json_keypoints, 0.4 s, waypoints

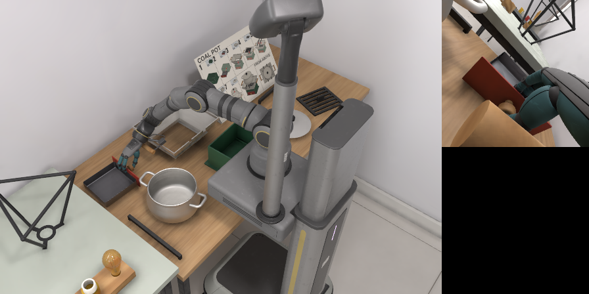R 545 223 38, 1 28 -96, 6 96 28, 29, tips 13 17 104, 18 59 105, 3 59 105. Base. Camera -501 910 1396, 45 -53 -72, -76 -64 0
{"arm": {"points": [543.4, 189.4, 153.5, 543.5, 199.1, 31.4, 546.5, 246.3, 45.1], "thumb": [12.9, 17.3, 104.4], "index": [18.1, 58.7, 105.4], "middle": [3.5, 59.4, 105.3]}, "base": [0.0, 0.0, 0.000]}

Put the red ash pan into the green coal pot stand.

{"arm": {"points": [544.3, 189.1, 180.2, 544.8, 205.9, 60.2, 546.9, 238.7, 69.6], "thumb": [14.0, 30.5, 101.5], "index": [17.6, 48.7, 102.7], "middle": [3.4, 53.3, 103.3]}, "base": [0.1, -0.1, 0.000]}
